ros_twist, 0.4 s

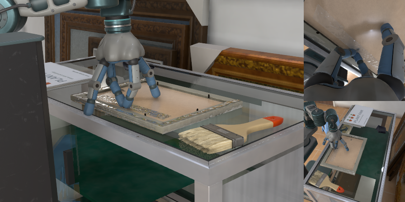R -4 -390 27, -5 0 -100, -100 -1 5, 0, tips 0 -7 157, 97 0 156, 0 9 158, -98 0 156. Camera -823 205 323, 74 -61 -28, -65 -76 -3

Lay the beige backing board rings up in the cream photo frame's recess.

twist: {linear: {x: 0.000, y: 0.000, z: 0.000}, angular: {x: 0.01, y: 0.00, z: 0.00}}
gripper: {position: 0.015}
thumb: {thumb_x: 0.000, thumb_y: -0.107, thumb_z: 0.039}
index: {index_x: 0.046, index_y: 0.000, index_z: -0.026}
middle: {middle_x: 0.000, middle_y: 0.134, middle_z: 0.065}
ring: {ring_x: -0.051, ring_y: 0.000, ring_z: -0.032}
